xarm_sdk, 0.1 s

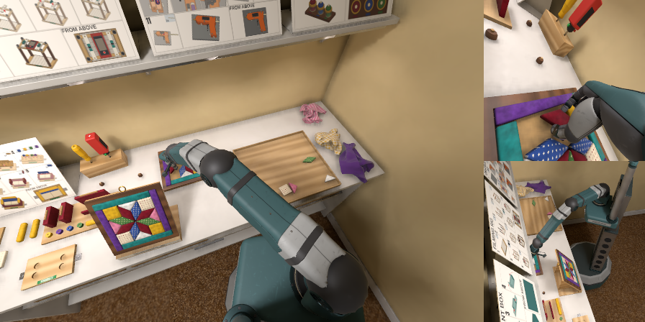R 477 615 38, 8 -4 -100, 47 88 0, 18, tips 15 24 124, 15 69 125, 7 44 67. Base. Head 9 56. Camera 10 184 864, 55 9 -83, 15 -99 0
arm.set_servo_cartesian([477.1, 614.6, 37.8, -179.9, 5.3, 152.0])
arm.set_gripper_position(155)
arm.move_thumb(15.0, 23.8, 123.7)
arm.move_index(14.9, 69.1, 124.9)
arm.move_middle(6.6, 43.6, 67.4)
base.move(0.0, 0.0, 0.0)
head.move(8.8, 56.0)

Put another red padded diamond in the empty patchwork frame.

arm.set_servo_cartesian([477.2, 614.3, 26.8, -180.2, 4.9, 151.2])
arm.set_gripper_position(27)
arm.move_thumb(15.0, 26.7, 123.1)
arm.move_index(15.4, 65.1, 124.2)
arm.move_middle(6.6, 43.6, 67.3)
head.move(8.9, 56.0)
